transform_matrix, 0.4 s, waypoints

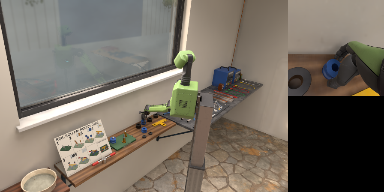R 447 -552 34, 0 0 -100, 41 -91 0, 68, tips 15 5 124, 24 88 125, 7 88 125, -10 40 66. Base. Camera 9 1526 1243, 19 -90 -40, -97 -23 5
matrix: 0.914 0.405 0.002 0.447 0.405 -0.914 0.001 -0.552 0.003 0.000 -1.000 0.034; gripper: 0.068; thumb: 0.015 0.005 0.124; index: 0.024 0.088 0.125; middle: 0.007 0.088 0.125; ring: -0.010 0.040 0.066
base: 0.000 0.000 0.000

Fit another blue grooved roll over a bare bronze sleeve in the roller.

matrix: 0.900 0.437 0.002 0.447 0.437 -0.900 0.002 -0.552 0.003 -0.001 -1.000 0.024; index: 0.023 0.088 0.125; middle: 0.006 0.088 0.125
